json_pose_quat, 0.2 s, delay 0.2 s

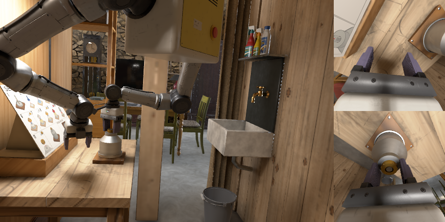R 392 -112 146, 0 0 -100, 100 7 0, 48. L 398 68 111, 31 -15 -94, -42 -91 0, 73. Base. Camera -402 655 404, 54 -83 -14, -83 -55 7
{"right": {"position": [0.392, -0.112, 0.146], "rotation": [0.001, 0.681, 0.732, -0.001], "gripper": 0.048}, "left": {"position": [0.398, 0.068, 0.111], "rotation": [0.039, 0.961, -0.213, 0.170], "gripper": 0.073}, "base": [0.000, 0.000, 0.000]}

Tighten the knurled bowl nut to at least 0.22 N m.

{"right": {"position": [0.391, -0.111, 0.155], "rotation": [0.001, 0.682, 0.732, -0.001], "gripper": 0.052}}
